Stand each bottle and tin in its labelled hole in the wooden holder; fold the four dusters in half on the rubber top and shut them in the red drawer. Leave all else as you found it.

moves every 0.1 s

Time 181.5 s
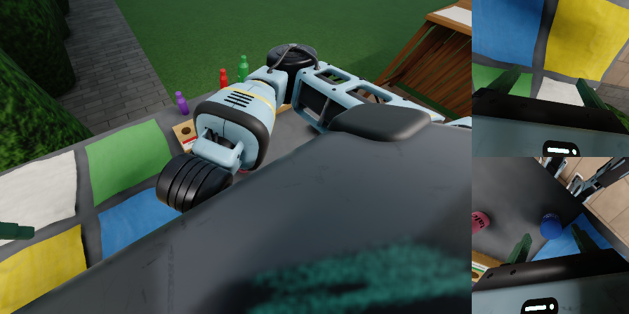C561 R488604264500600500485500401079e529554330 L396580245500600500415500448110e372538173 E469561

R497519499
R498518499
R499514500
R500509500
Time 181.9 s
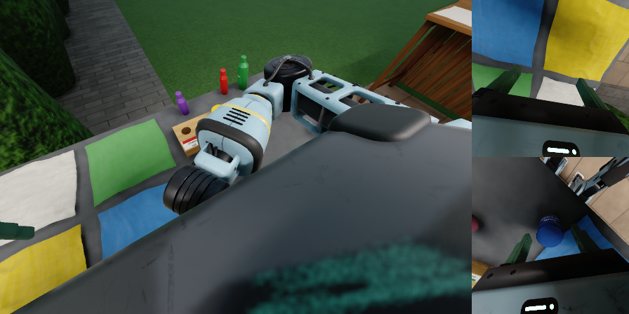C561 R487611264500600500485500401079e529559329 L396580245500600500415500448110e372538172 E469561

R500505500
hold
hold
R500500500500500500493
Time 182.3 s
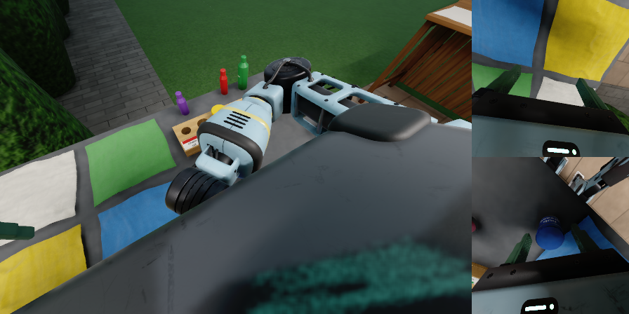C561 R487613264500600500485500401079e529560329 L396580245500600500415500448110e372538172 E469561

hold
R500500500500500500493
hold
R500500500500500500493
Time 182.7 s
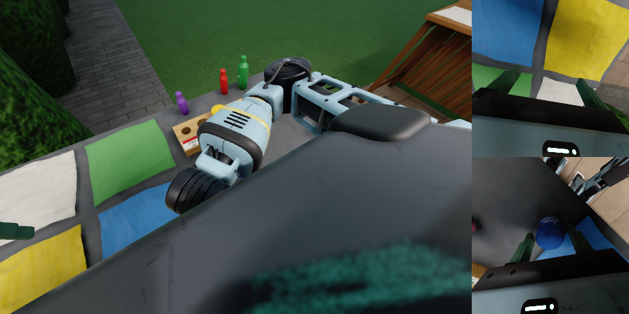C561 R487613264500600500485500401066e529560329 L396580245500600500415500448110e372538173 E469561

hold
R500500500500500500493
hold
R500500500500500500493
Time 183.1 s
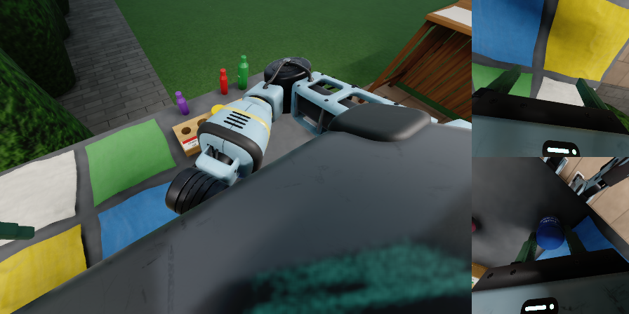C561 R487613264500600500485500401052e529560329 L396580245500600500415500448110e372538173 E469561

hold
R500500500500500500493
hold
R500500500500500500493
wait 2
R499491501
R499482502
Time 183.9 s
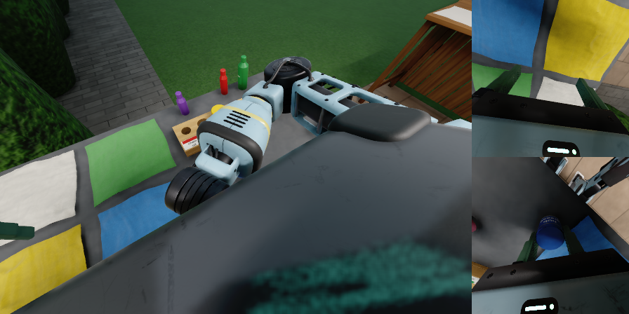C561 R487611264500600500485500401048e529559329 L396580245500600500415500448110e372538172 E469561

R498472502
R498465504
R499461511
R500461520
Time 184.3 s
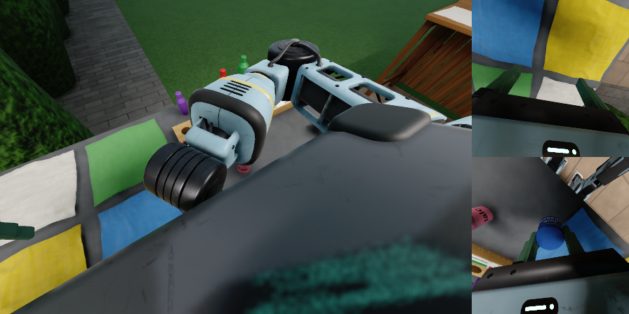C561 R486597267500600500485500401048e529550331 L396580245500600500415500448110e372538173 E469561

R502471532
R504483541501501500500
R506493546
R507498548
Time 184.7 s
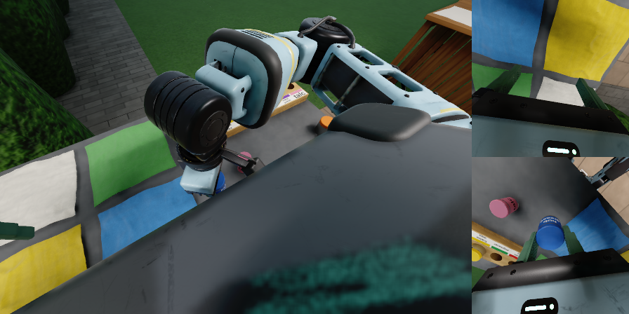C561 R488588283500600500484500401048e543545336 L396580245500600500415500448110e372538172 E469561

R507500548e539497506
R507500548e537497504
R507500548e534499502
R506500547e528499500
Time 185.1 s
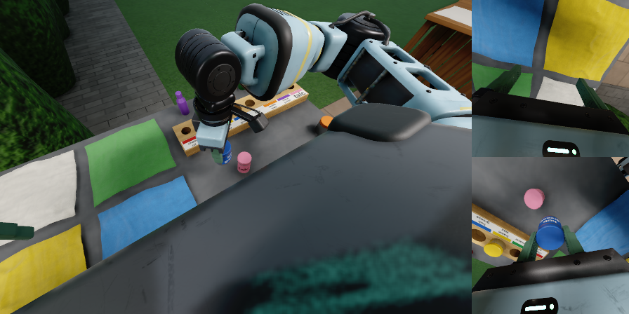C561 R491588305500600500484500401048e560544338 L396580245500600500415500448110e372538172 E469561

R506501547e523499499
R507501548
R507501548
R507500548
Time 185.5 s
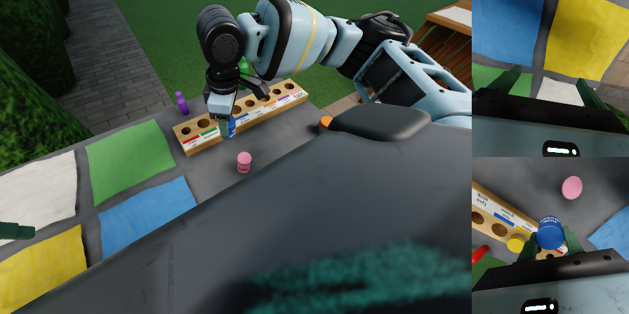C561 R494588326500600500484500401048e570545337 L396580245500600500415500448110e372538172 E469561

R507500547
R506499547
R506499549
R507501548
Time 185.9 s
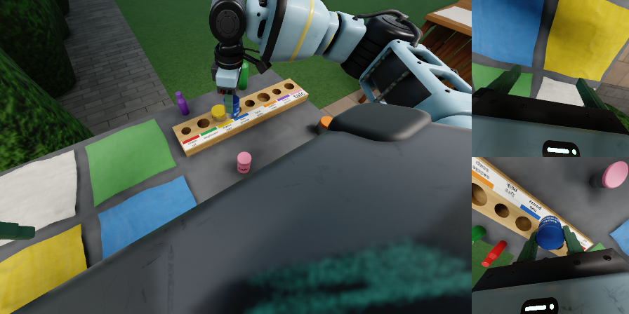C561 R497588348500600500484500401048e573545337 L396580245500600500415500448110e372538173 E469561

R507504546e500497500
R506509543e496498501
R503518529
R501526513
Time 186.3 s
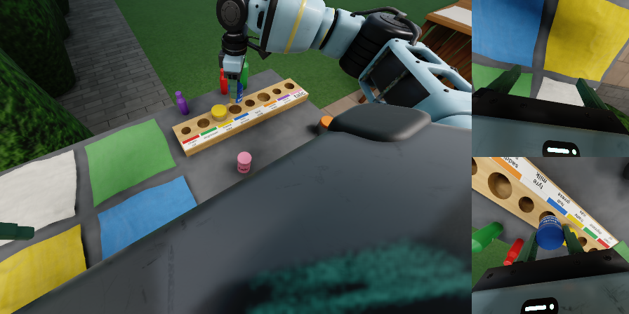C561 R500592365501600499484500401048e571545337 L396580245500600500415500448110e372538172 E469561

R500524504
R500517500
R499509499
hold
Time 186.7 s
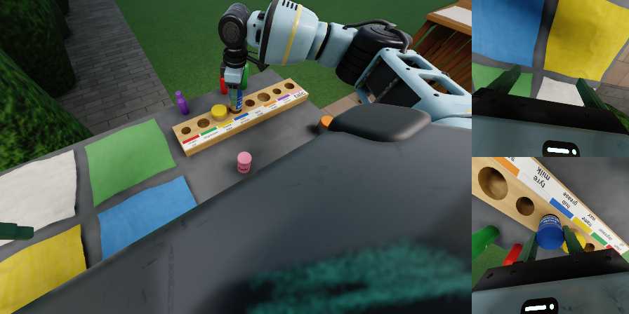C561 R500600366500600500484500401048e571548337 L396580245500600500415500448110e372538172 E469561

R500500500
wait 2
R499501500
R498503500
R498504500
